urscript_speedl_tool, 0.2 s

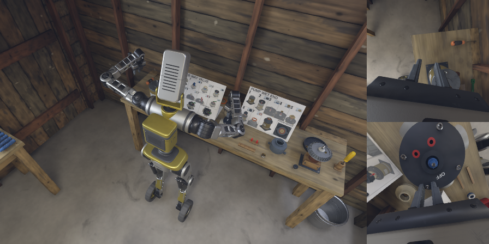R 387 1239 1186, -1 100 0, -77 -1 -64, 18. L -340 1039 1450, -25 93 28, 75 0 66, 32. Base. Camera 1352, 2 75 67, 100 -2 0

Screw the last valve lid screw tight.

speedl(in_tool([0.002, -0.002, -0.001, -0.02, 0.03, -2.12]), a=5) # right
rq_move(199) # right
speedl(in_tool([0.000, 0.000, 0.000, 0.00, 0.00, 0.00]), a=5) # left
rq_move(181) # left
set_base([0.000, 0.000, 0.00])
